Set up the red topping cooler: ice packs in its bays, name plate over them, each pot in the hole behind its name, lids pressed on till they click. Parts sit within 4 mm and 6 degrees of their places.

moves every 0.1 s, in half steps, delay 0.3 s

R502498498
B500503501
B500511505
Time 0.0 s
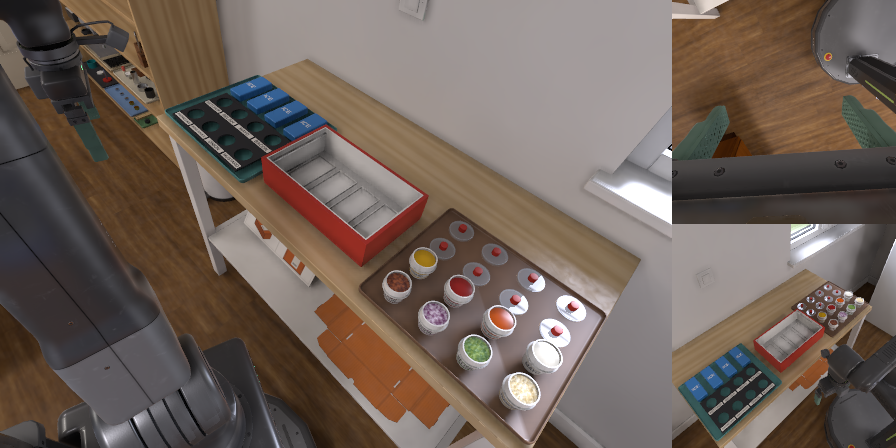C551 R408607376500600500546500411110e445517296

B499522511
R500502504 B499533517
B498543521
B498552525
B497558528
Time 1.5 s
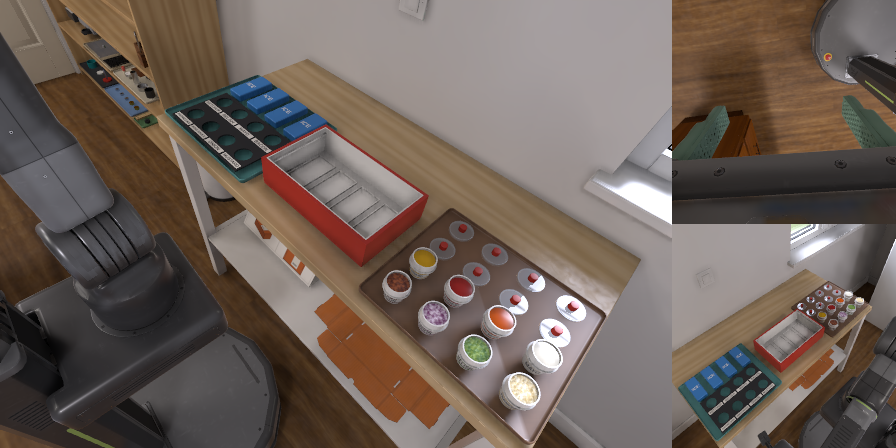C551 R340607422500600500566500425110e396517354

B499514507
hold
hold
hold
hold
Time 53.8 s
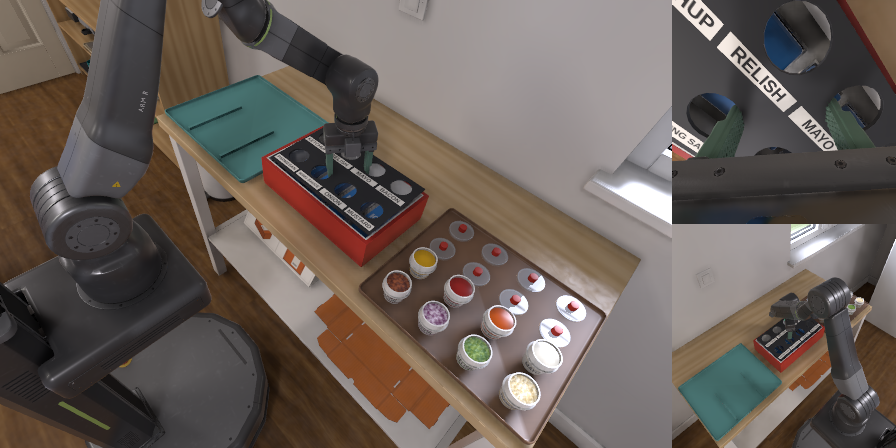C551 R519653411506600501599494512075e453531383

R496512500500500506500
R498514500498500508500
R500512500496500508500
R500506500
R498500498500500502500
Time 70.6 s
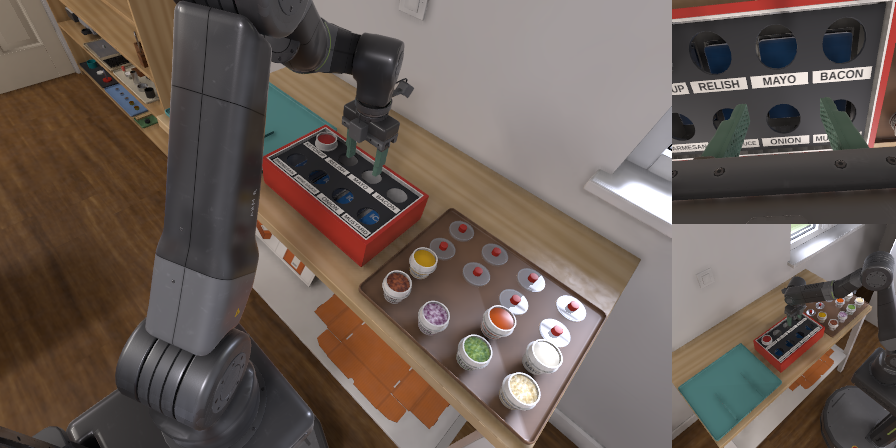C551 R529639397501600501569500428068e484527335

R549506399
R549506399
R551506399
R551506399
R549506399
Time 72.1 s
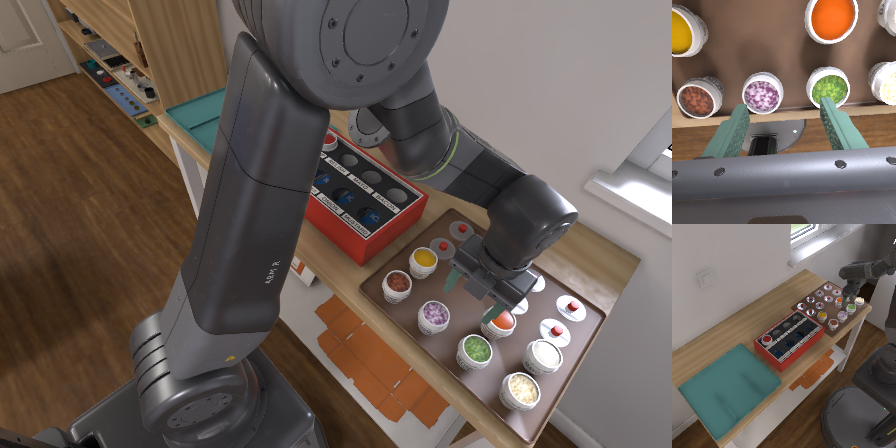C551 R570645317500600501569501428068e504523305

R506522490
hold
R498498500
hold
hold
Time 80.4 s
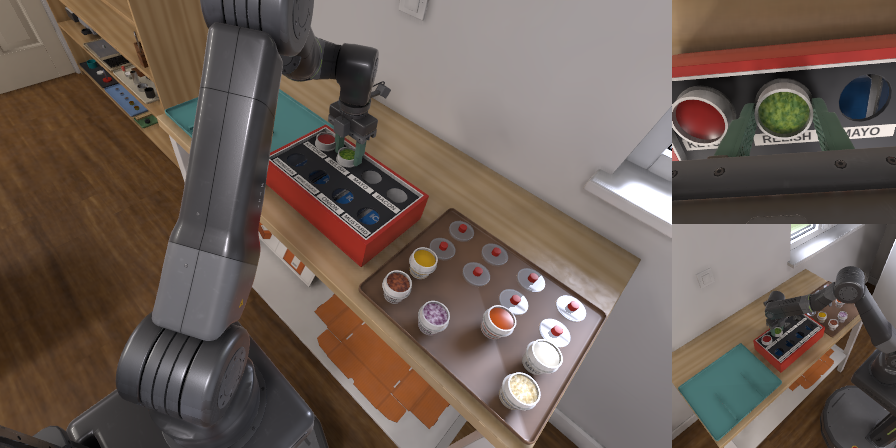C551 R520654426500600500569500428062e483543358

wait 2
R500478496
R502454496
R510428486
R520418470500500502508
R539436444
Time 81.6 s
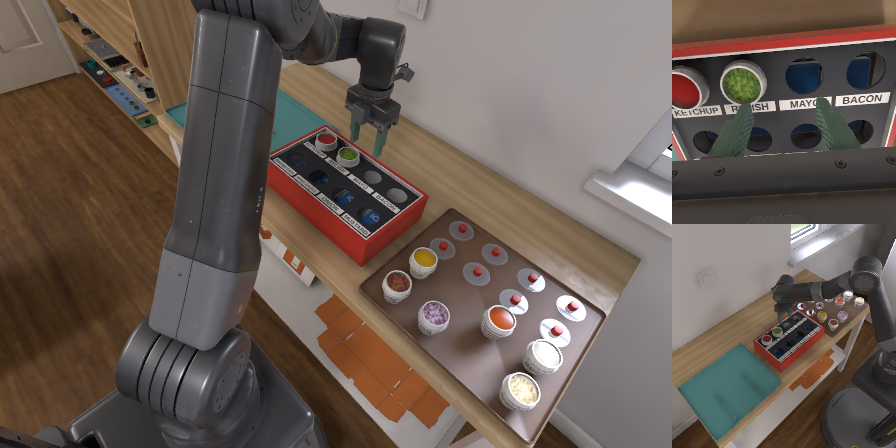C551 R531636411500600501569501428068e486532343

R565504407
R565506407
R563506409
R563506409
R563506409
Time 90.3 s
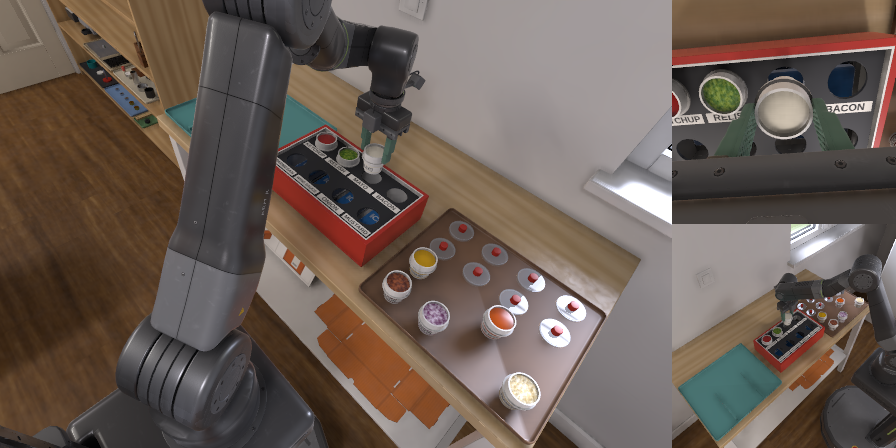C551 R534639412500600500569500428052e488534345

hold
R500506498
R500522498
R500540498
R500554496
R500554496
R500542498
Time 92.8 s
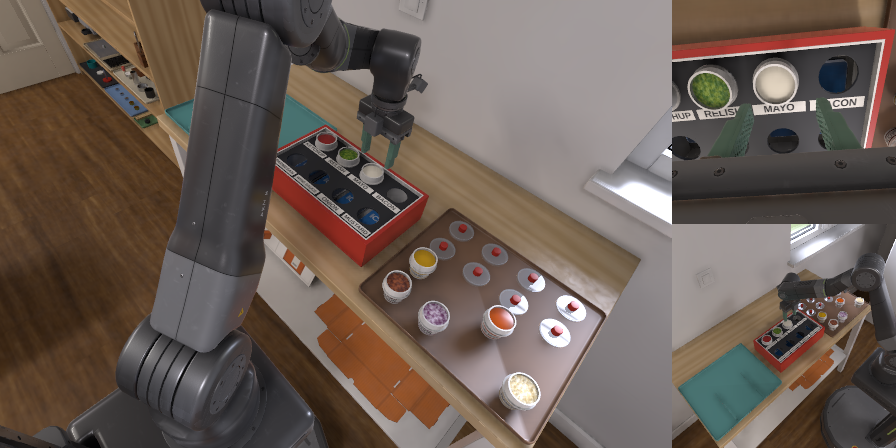C551 R535637404500600500569500428060e487529338

R511514394
R511516394
R511516394
R513516394
R513518396
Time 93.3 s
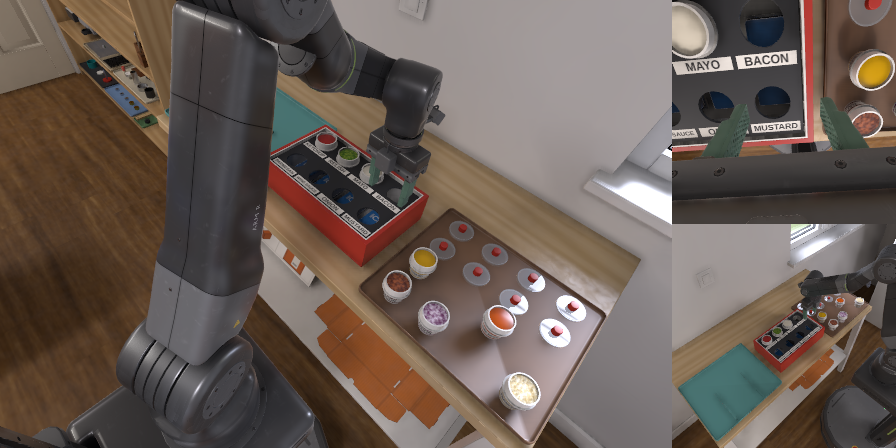C551 R538639376500600500569500428068e487523323

R511524398
R509530406
R505536436
R502536470
R500522492
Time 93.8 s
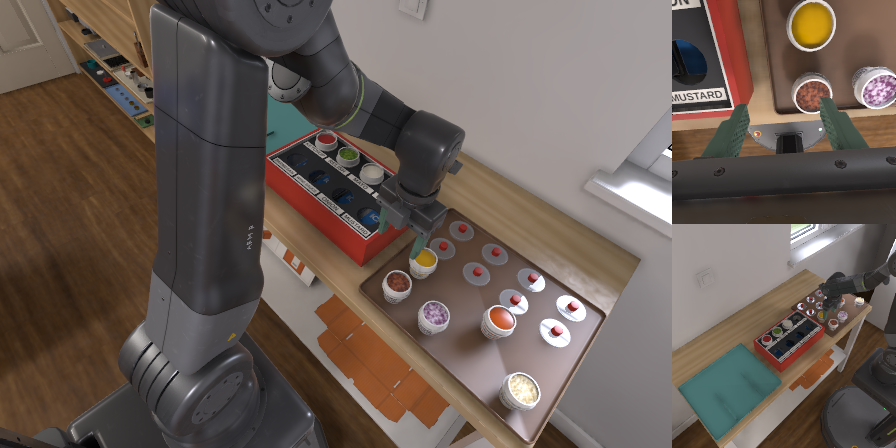C551 R542645348500600501569501428068e488520312

R500506498
hold
hold
hold
R498500500
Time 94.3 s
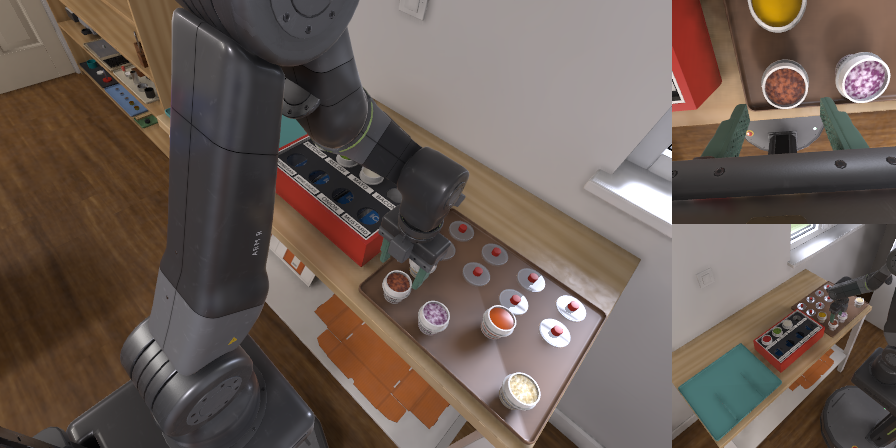C551 R542651342500600500569500428068e490521314

R498500502
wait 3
R500512500
R504528500
R506548502
R506556502
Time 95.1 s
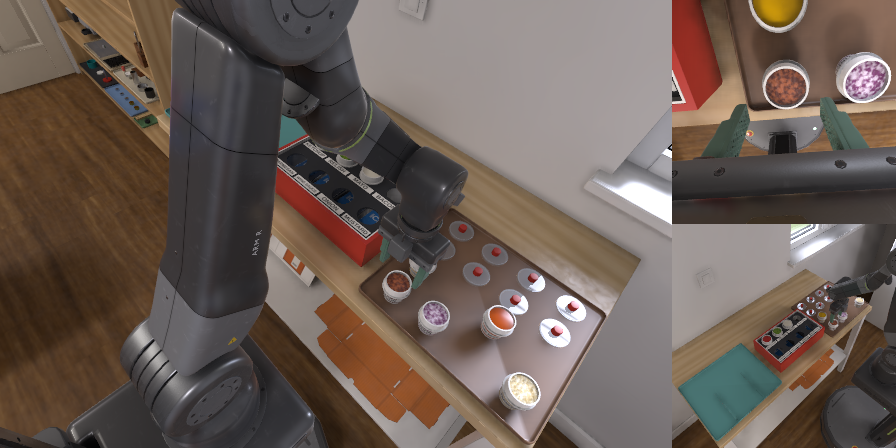C551 R542651342500600500569500428068e491521314

R504546500
R502528500
R498512498
hold
hold
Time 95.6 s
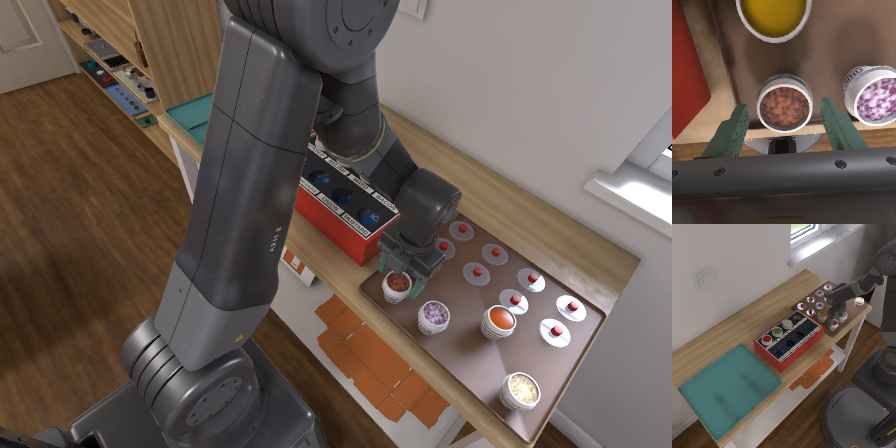C551 R544663343500600500569500428068e499526322

R500500500500500500478
hold
hold
hold
hold
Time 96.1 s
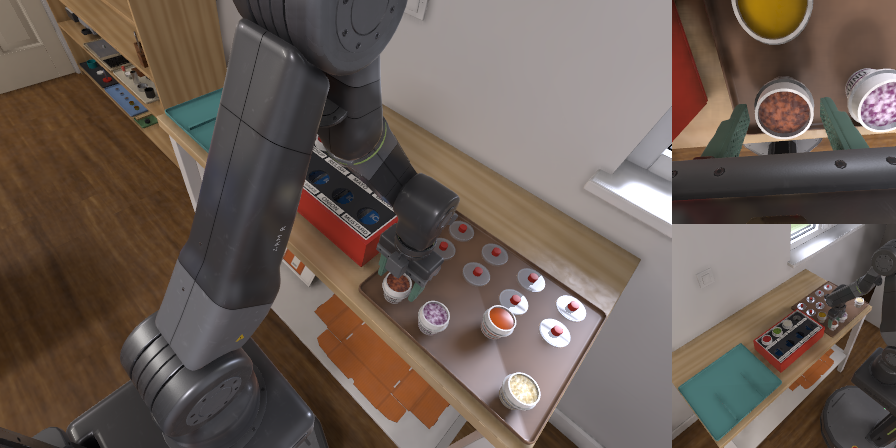C551 R544664343500600500569500428068e500527323

hold
hold
R498500498500500500490
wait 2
R498482498
R498460500
R500432506
R500414514
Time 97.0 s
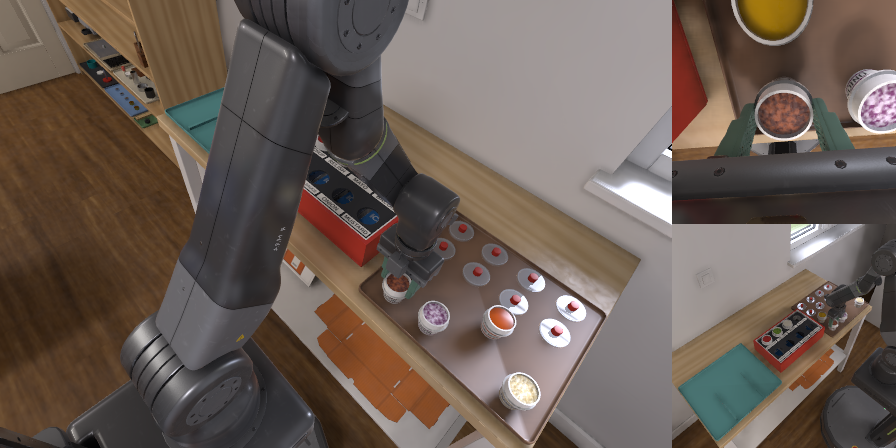C551 R544663342500600500569500428052e499526322

R500418540
R503436570
R507456590
R507466596
R507472598
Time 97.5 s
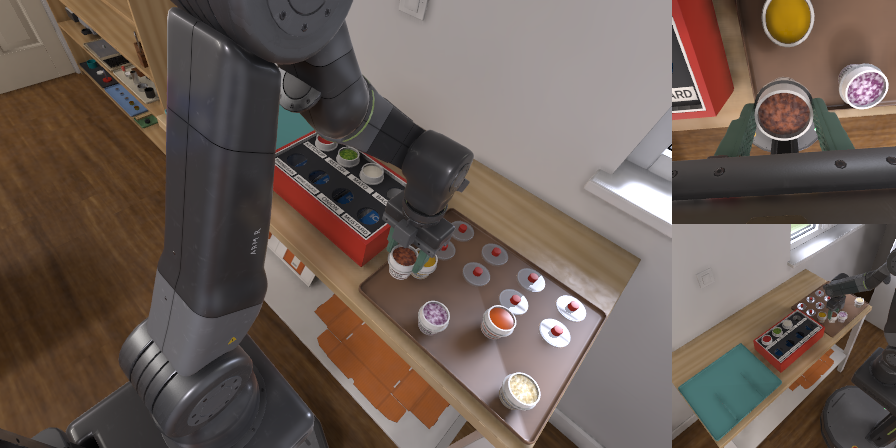C551 R544644351500600500569500427052e489521315

R507476598
R507480600
R507482600
R505486598
R505494592
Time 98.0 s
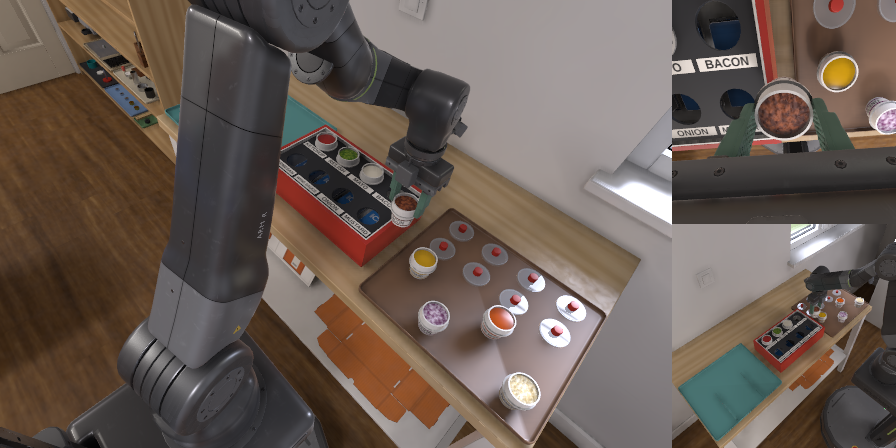C551 R546637378500600499569500428052e491525327

R503512562
R502524528
R500518506
hold
hold
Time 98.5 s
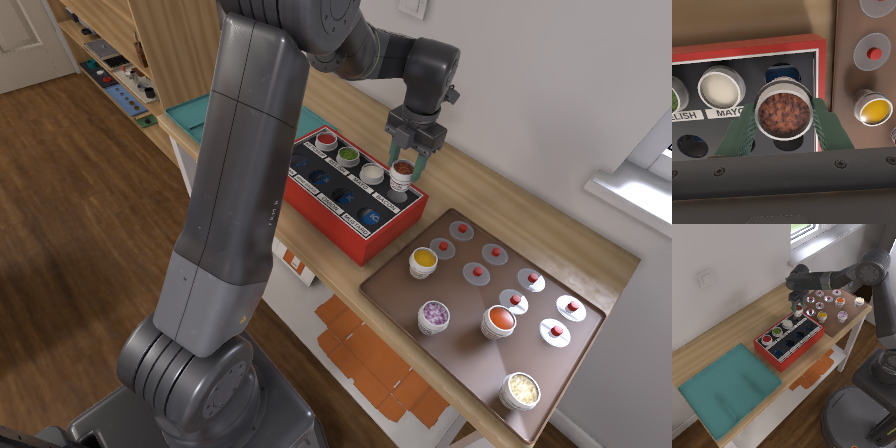C551 R548638398500600499569500428052e494532339

hold
hold
hold
R500498496
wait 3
R500516496
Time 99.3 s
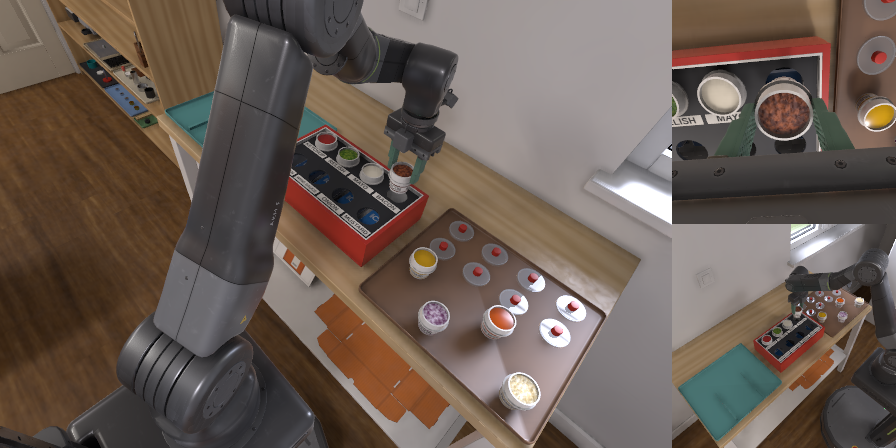C551 R548639397500600500569500428052e494532339

R500536496
R500552498
R498556498
R498546498
R498530498502500498510
R498514498500500498508
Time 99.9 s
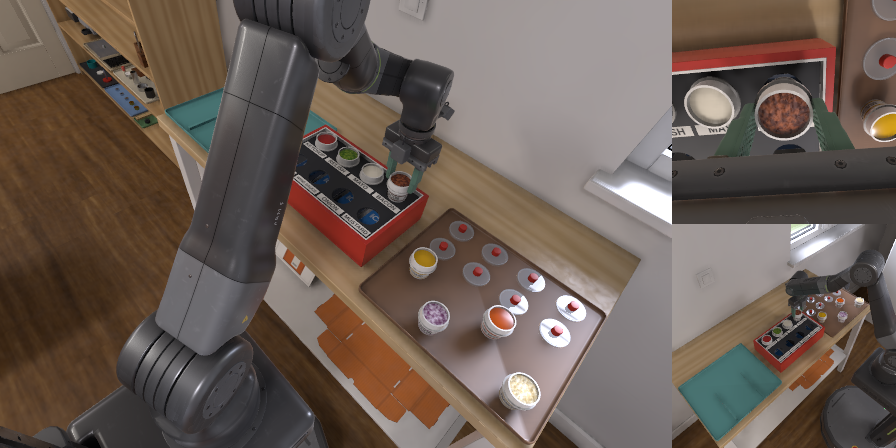C551 R548649397500600500569500428052e497536343

R498504498500500500500
hold
hold
R500498498
hold
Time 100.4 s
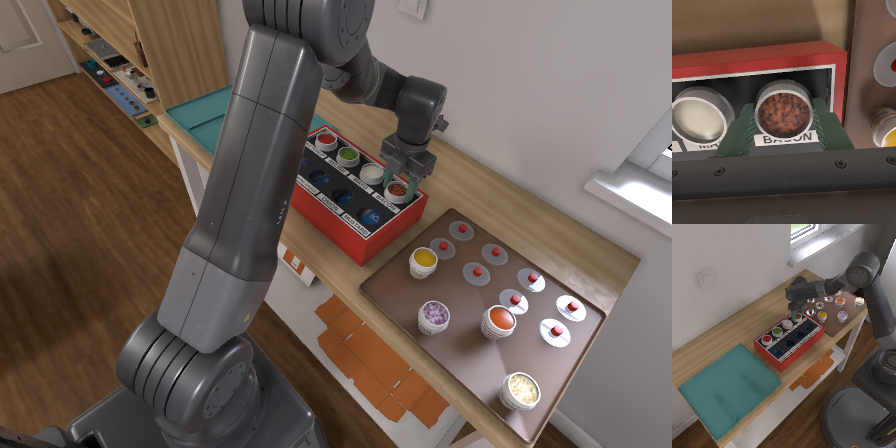C551 R548654397500600500569500428062e498537345

hold
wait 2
R500480498
R500458498
R500428496
R502412488500500500508
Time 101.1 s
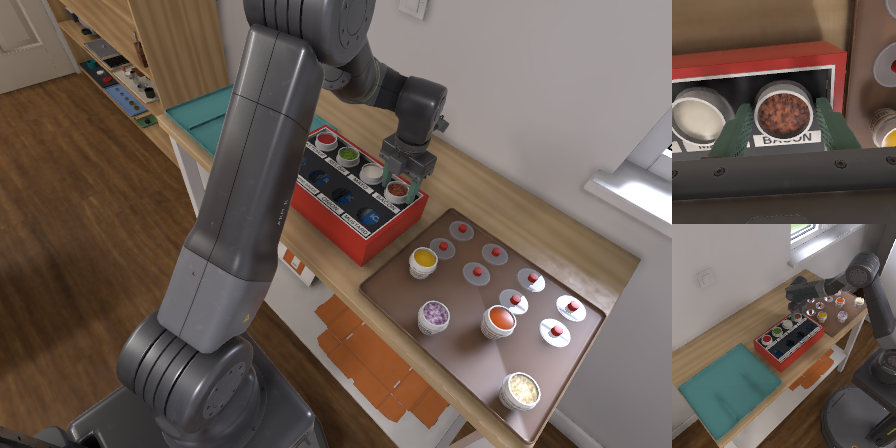C551 R548653397500600500569500428060e497537344

R516424458
R529450426
R537478406
R539494402
R539506400
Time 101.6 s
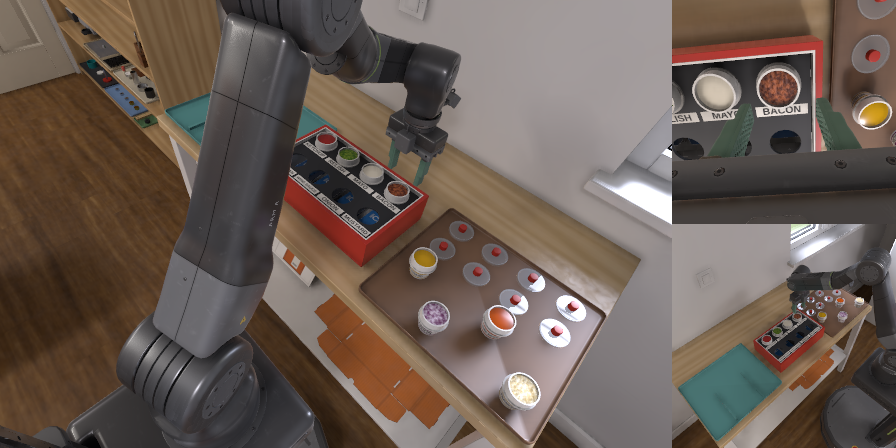C551 R550636392500600500569500428064e494529333

R539510402
R539510402
R537510402
R537510400
R537510400
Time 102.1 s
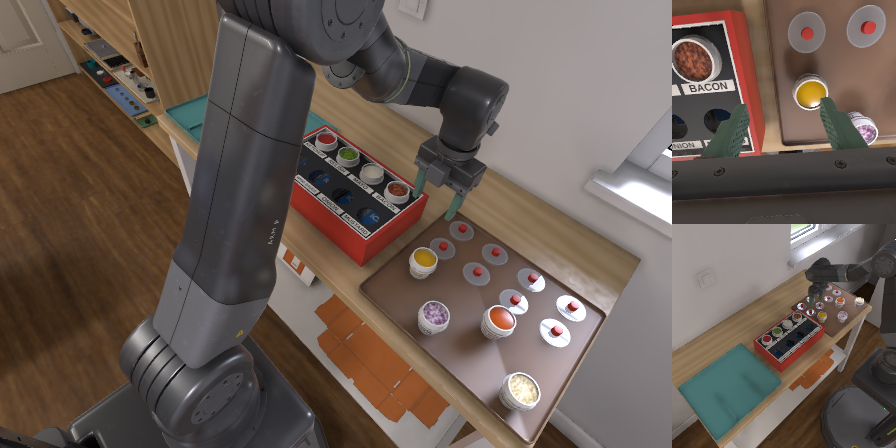C551 R561636366500600500569500428068e497525321

R539510402
R539510402
R539510402
R537510402
R537510402
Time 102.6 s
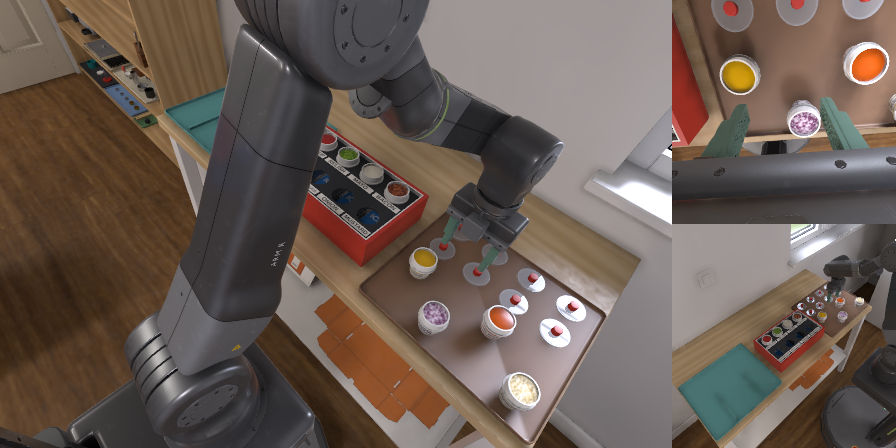C551 R572639339500600500569501428068e503524312

R537510402
R537510404
R537514404
R537520406
R533526414
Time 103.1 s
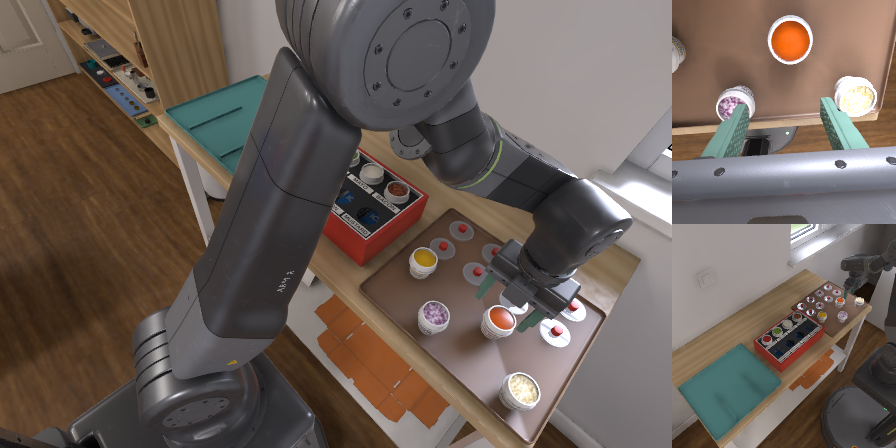C551 R582642313500600501569501428068e511526303

R521532442
R510534472
R502520492
hold
hold
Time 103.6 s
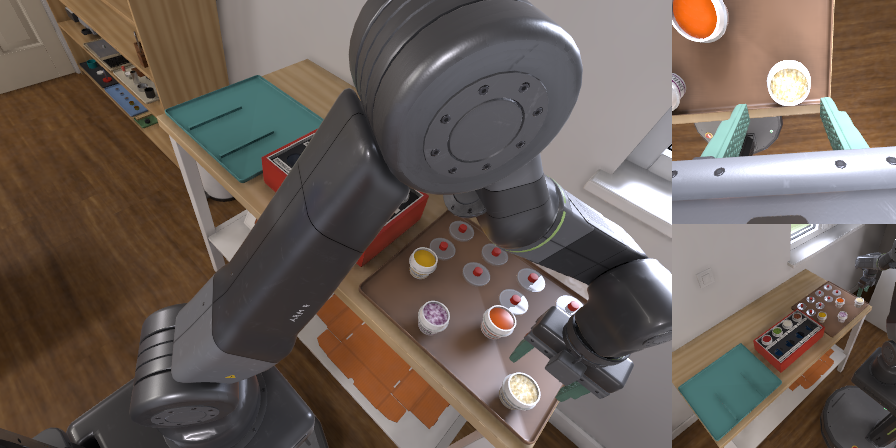C551 R591649292500600500569501428068e521531297

R496498502
hold
R496498502
R496498504
hold
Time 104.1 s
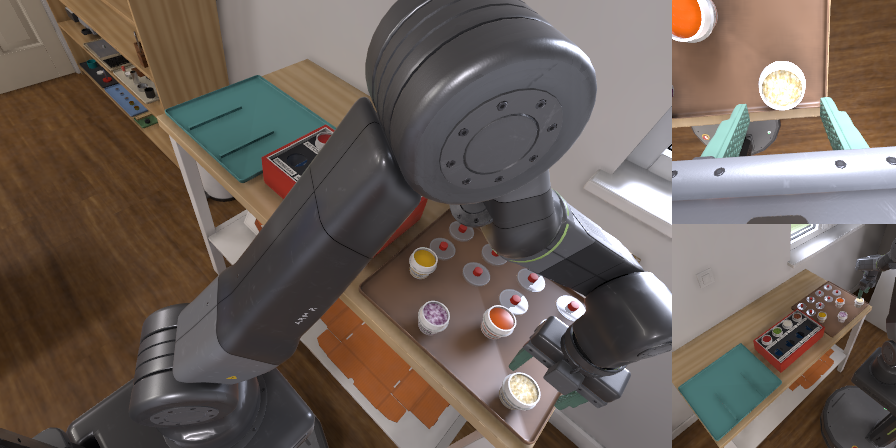C551 R591651292500600500569500428068e521531297

R496498502
hold
hold
R498512502
R500528502
R500546502
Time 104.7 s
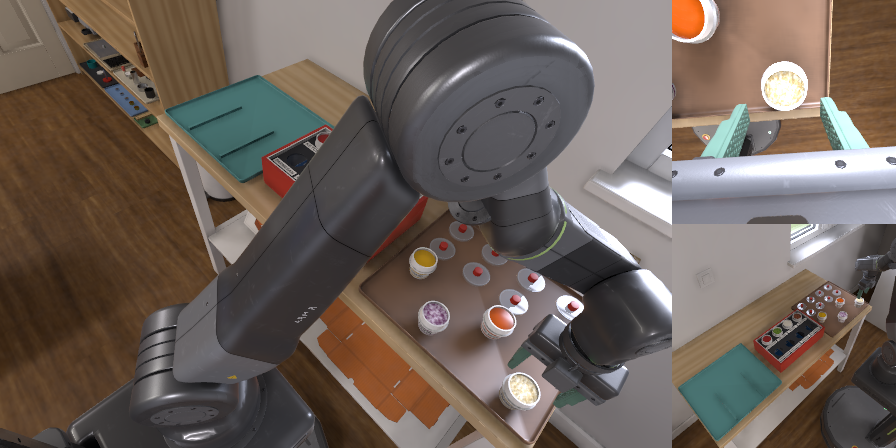C551 R591651292500600500569500428068e521531297

R500556502
R500546502
R498528502
R496512502
hold
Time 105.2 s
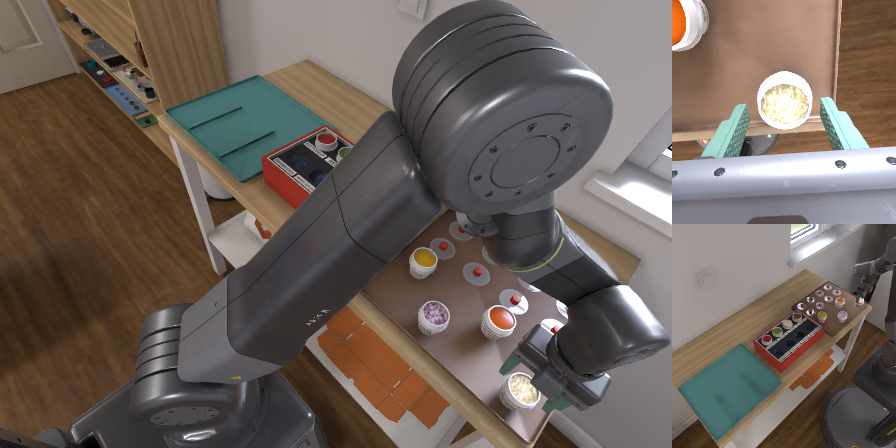C551 R591662293500600500569500428068e528536298

R498498500
R498498500500500500478
hold
hold
hold
hold
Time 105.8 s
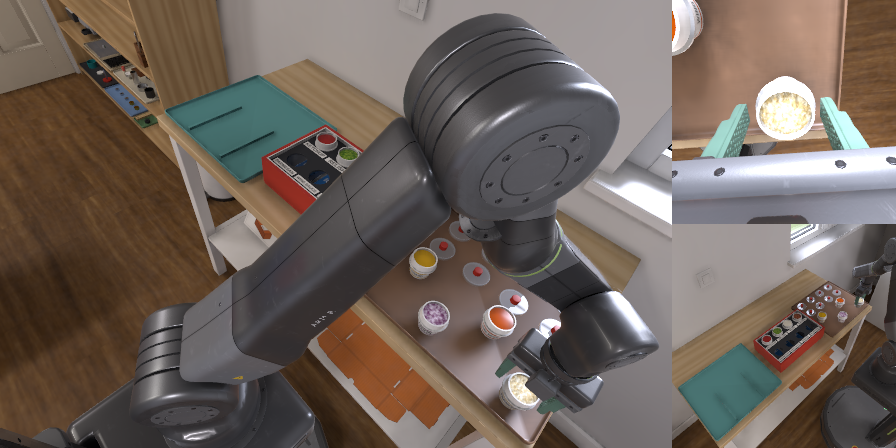C551 R591664293500600500569500428067e529537299

hold
hold
R498498500500500500490
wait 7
R498498498
hold
hold
hold
R498476500
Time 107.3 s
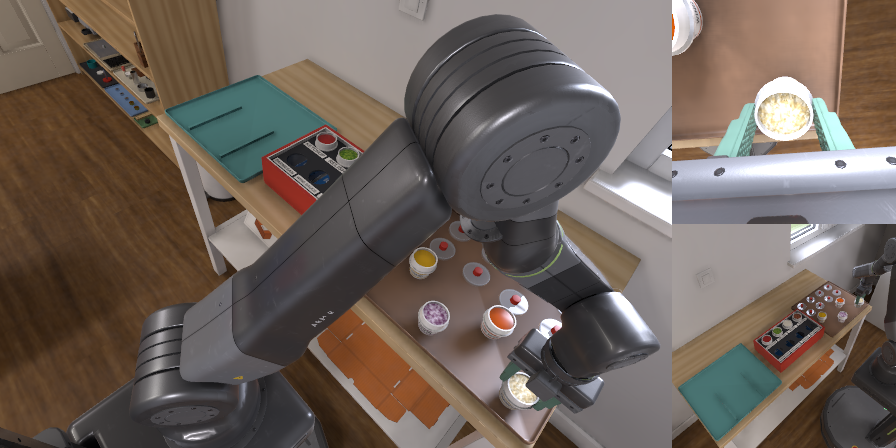C551 R591664293500600500569500428052e529537298

R494452502
R482430518
R466422538
R449436563
R435460579
R429478587
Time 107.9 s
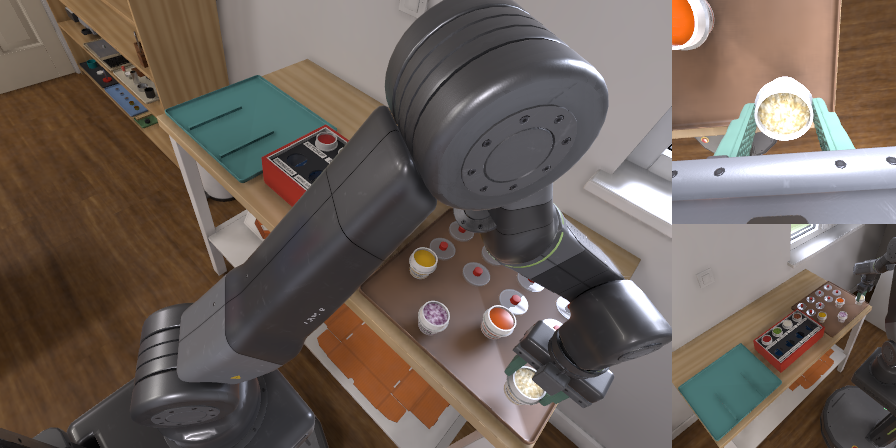C551 R589653295500600500569500427052e519530299

R429484589
R429488589
R429488589
R427488589
R427488591
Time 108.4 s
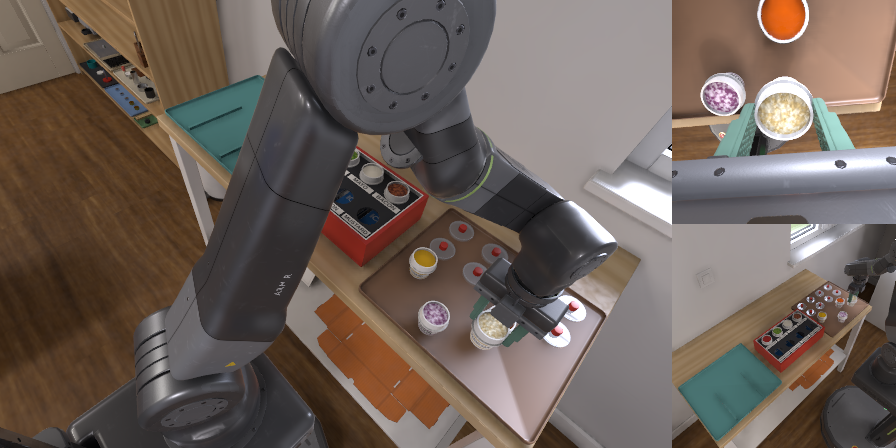C551 R572645317500600499569500428052e503523306

R429490591
R429490589
R429488589
R429488589
R429490589
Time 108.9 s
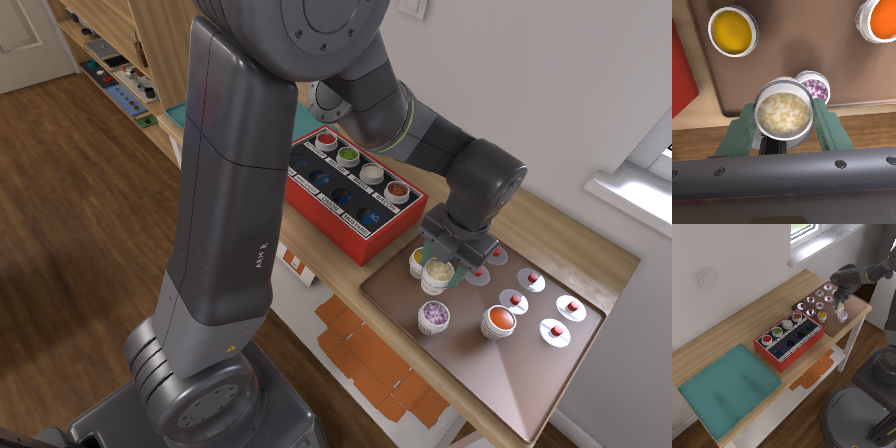C551 R553642341500600499569499428052e491520312

R429490589
R429488591
R429488591
R429490589
R429490589
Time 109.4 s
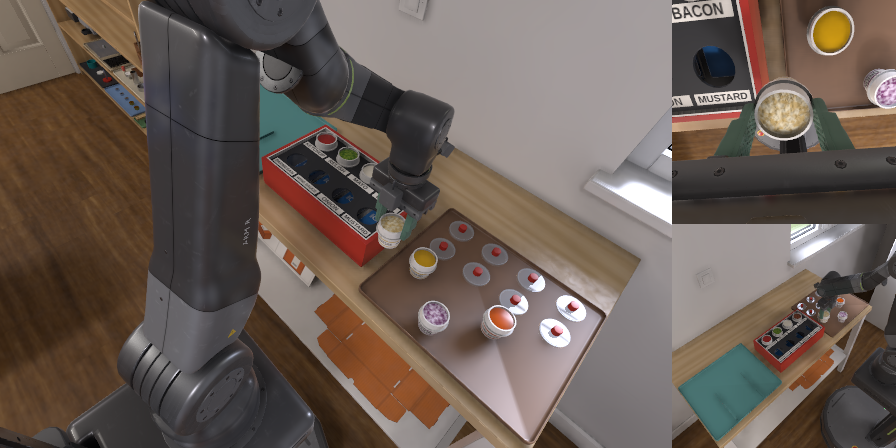C551 R534639365500600499569499428052e482520318

R431488591
R431488589
R429490589
R429490589
R431490589
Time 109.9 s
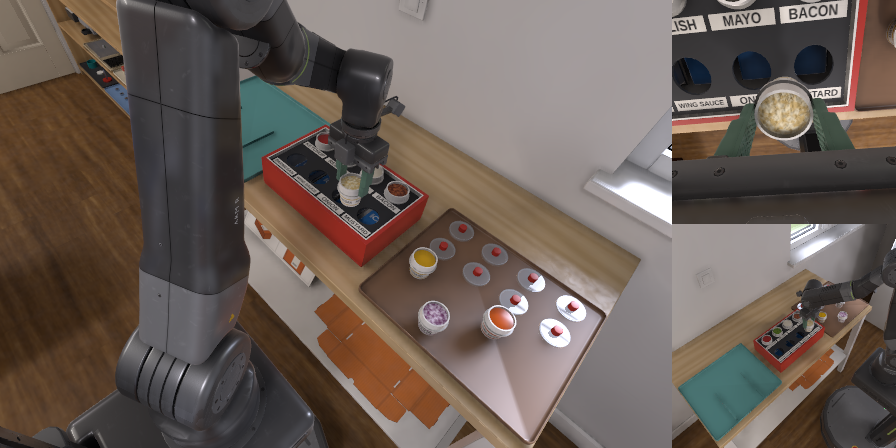C551 R515636389500600499569499428052e476522327

R431490589
R431496587
R435504583
R455520557
R476530526
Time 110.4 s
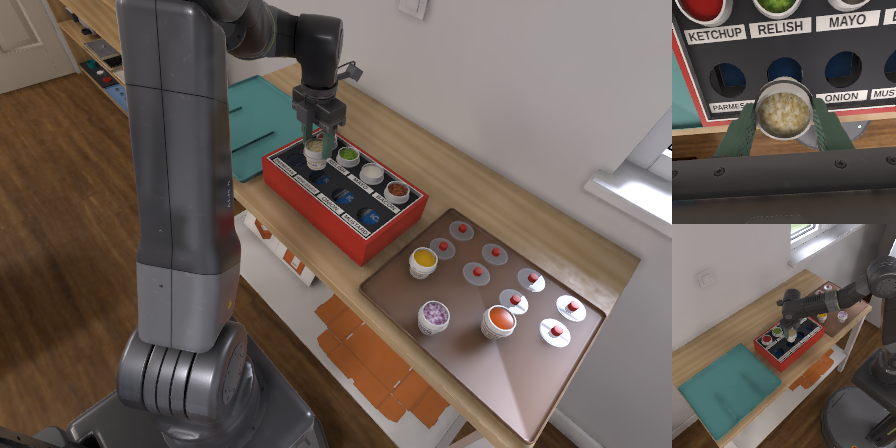C551 R497634413500600500569500428052e469528340

R492520506502500500500
hold
hold
hold
hold
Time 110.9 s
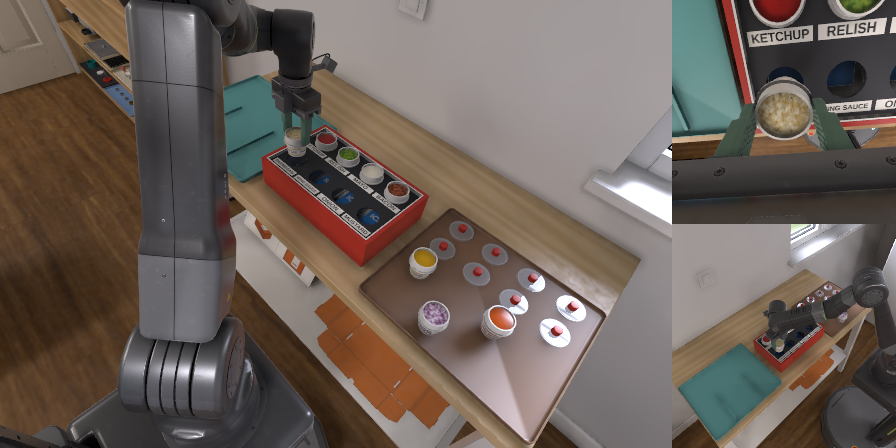C551 R488639424500600500569500428052e467532347

hold
R502498496
R502498494
R502498496
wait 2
R500498496
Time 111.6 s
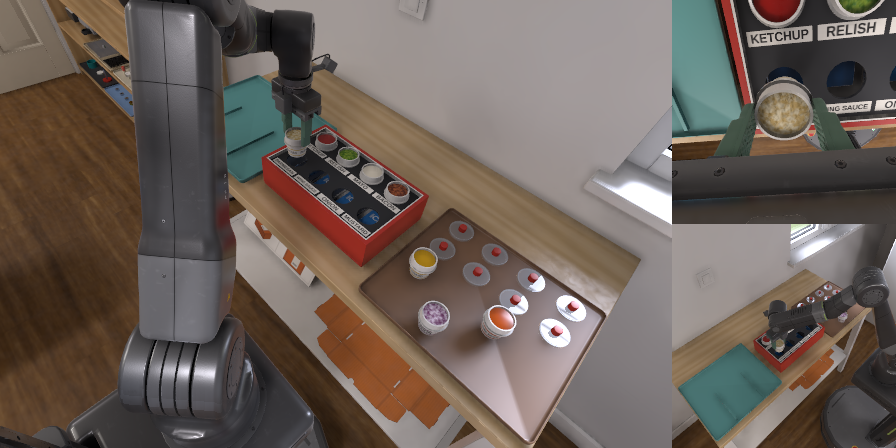C551 R488639424500600500569500428052e467532347

R500508496
R500526496
R500544498
R500556498
R500552498
R500538496
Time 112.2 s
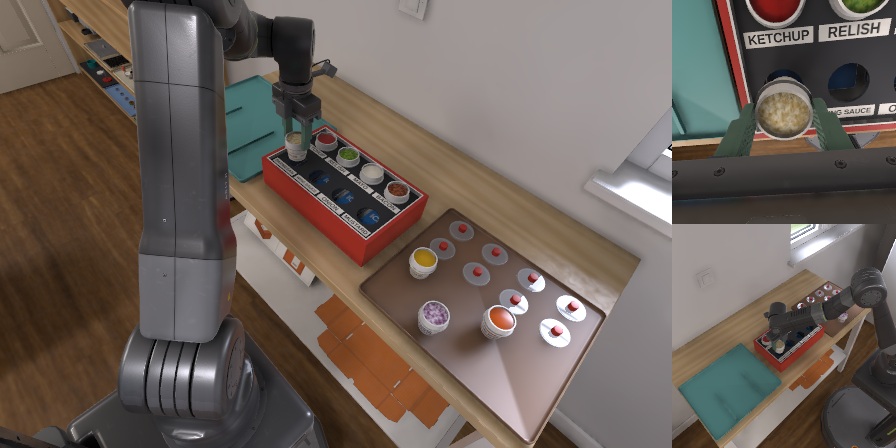C551 R488644424500600500569500428052e467534350

R500520496500500500510
R500508496500500500508
hold
hold
hold
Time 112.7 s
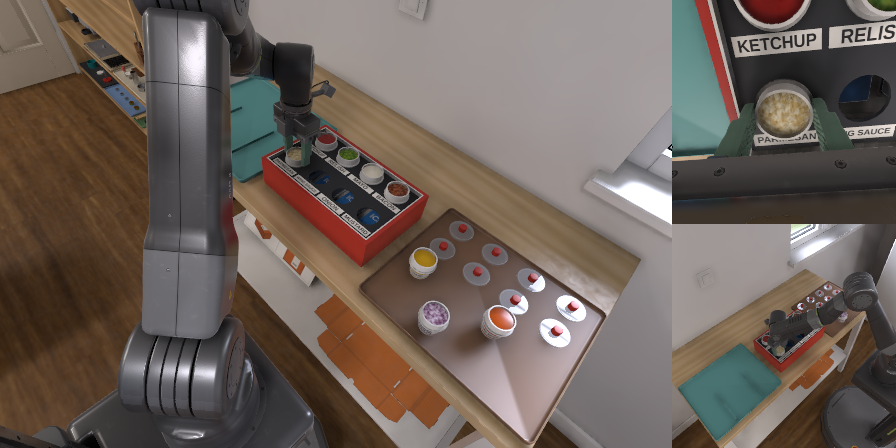C551 R488653424500600500569500428052e468537354

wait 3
R500478498
R500456496
R506428492
R516414482500500500508
R540428460
